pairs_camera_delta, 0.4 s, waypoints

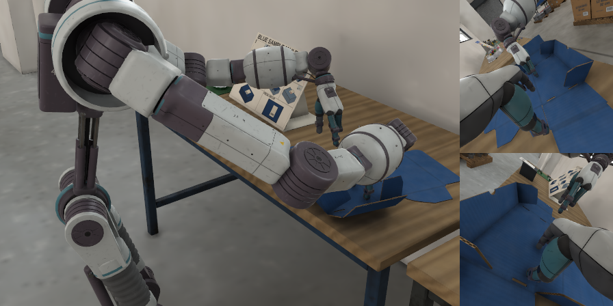R 401 106 1754, 2 88 47, -35 -44 83, 37, tips 22 18 153, 21 97 155, 8 54 93. L 330 -62 1920, 4 90 43, -34 -39 85, 64, tips 22 0 154, 22 -115 155, 8 -54 93. Base. Camera 1741, -2 -88 -47

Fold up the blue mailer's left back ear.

R: position x=-1 y=+18 z=+8 rotation rx=-0.7 ry=+0.0 rz=+0.0 grip=-2 thumb thumb_x=+0 thumb_y=+4 thumb_z=+0 index index_x=+0 index_y=+3 index_z=+0 middle middle_x=+0 middle_y=+0 middle_z=+0 | L: position x=+14 y=+10 z=+16 rotation rx=-0.4 ry=+0.0 rz=+0.1 grip=-23 thumb thumb_x=+1 thumb_y=-16 thumb_z=-7 index index_x=+1 index_y=+17 index_z=-11 middle middle_x=+0 middle_y=+0 middle_z=+0 | base forward=+0 left=+0 turn_left=+0.0
